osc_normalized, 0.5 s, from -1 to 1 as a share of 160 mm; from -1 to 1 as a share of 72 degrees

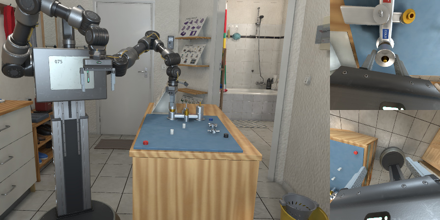R 452 61 1144, 0 0 -100, 0 -100 0, 110. L 69 620 973, 0 0 -100, 79 -62 0, 49. Base. Camera 1547 -173 1292, -87 44 -21, 44 90 3

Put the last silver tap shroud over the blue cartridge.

[0.000, 0.000, 0.000, 0.000, 0.000, 0.000, -1.00, 0.000, 0.000, -0.077, 0.000, 0.000, 0.000, 0.29, 0.000, 0.000, 0.000]
